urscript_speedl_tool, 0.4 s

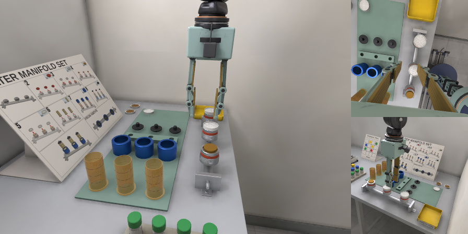R 95 251 590, 0 100 0, 99 0 -14, 60. Camera 389, 1 43 90, 100 -2 0

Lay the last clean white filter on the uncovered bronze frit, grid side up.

speedl(in_tool([0.153, -0.162, 0.012, 0.00, 0.00, 0.00]), a=5)
rq_move(169)
